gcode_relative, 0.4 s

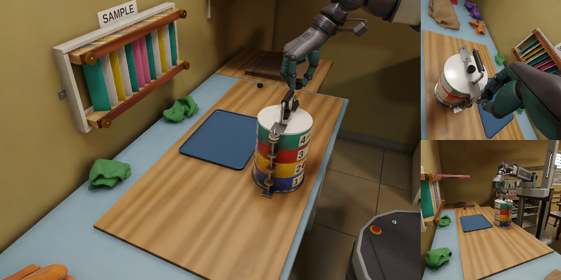R 668 47 263, 0 -1 -100, 93 37 0, 18, tips 15 30 122, 24 65 123, 7 62 123, -8 29 64, -17 31 56. Base. Camera 817 840 640, 8 -81 -58, -100 -9 -2

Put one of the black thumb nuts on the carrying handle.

G91 G1 X0.5 Y2.3 Z-6.8 A0.3 B0.1 C0.4 S3.1
